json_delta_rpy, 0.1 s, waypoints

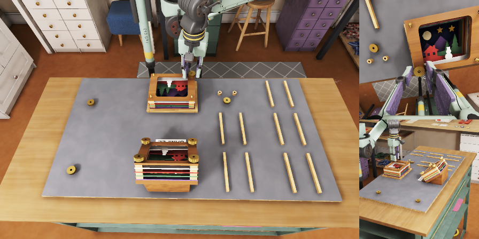R 474 -10 956, 0 0 -100, -42 -91 0, 32. Base. Camera 997 -160 1508, -52 10 -85, 22 98 -2

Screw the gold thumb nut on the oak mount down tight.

{"arm": {"position": {"x": 0.3, "y": 0.2, "z": 0.7}, "rotation": {"roll": 0.0, "pitch": 0.0, "yaw": 40.7}}, "base": {"forward": 0.1, "left": -0.1, "turn_left": 0.0}}
